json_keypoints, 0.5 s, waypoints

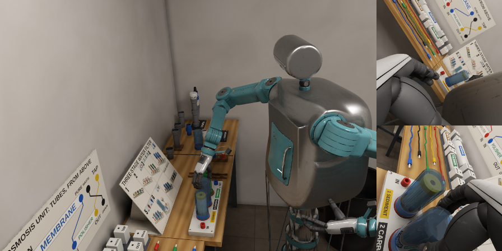R 407 -167 142, 0 0 -100, 79 62 0, 51, tips 16 14 124, 23 80 125, 7 80 125. L 63 203 218, 24 -97 3, -91 -22 34, 96, tips 15 12 123, 21 -106 124, 4 -106 125. Base. Camera 588 1044 1017, -10 -90 -42, -98 15 -9
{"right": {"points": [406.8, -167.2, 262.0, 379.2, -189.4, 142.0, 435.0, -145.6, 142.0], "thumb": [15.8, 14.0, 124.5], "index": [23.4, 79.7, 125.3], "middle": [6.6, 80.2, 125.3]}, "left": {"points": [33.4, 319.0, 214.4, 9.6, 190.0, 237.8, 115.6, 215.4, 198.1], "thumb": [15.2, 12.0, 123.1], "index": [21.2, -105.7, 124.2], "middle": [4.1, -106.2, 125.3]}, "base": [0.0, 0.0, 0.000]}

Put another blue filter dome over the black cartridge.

{"right": {"points": [406.7, -167.3, 260.3, 380.8, -158.1, 140.1, 433.7, -179.0, 140.6], "thumb": [17.3, 38.0, 120.3], "index": [21.8, 66.4, 123.4], "middle": [6.5, 69.0, 123.1]}, "left": {"points": [33.6, 319.2, 214.4, 9.9, 190.2, 237.8, 115.8, 215.6, 198.0], "thumb": [15.1, 11.9, 123.1]}, "base": [0.0, -0.7, 0.000]}
